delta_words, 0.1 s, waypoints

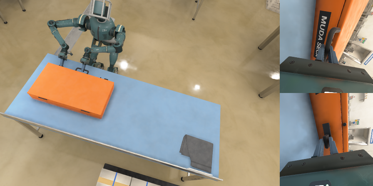R -608 1539 1121, -8 37 -92, -3 -93 -37, 18. L -376 1494 1046, -21 57 -79, -14 -82 -56, 14. Base. Camera 1599, 12 87 48, 99 -14 0

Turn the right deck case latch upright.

R near 1 tipaway 0 close 1 L left 2 down 6 near 2 tipaway 0 close 5 B501500500
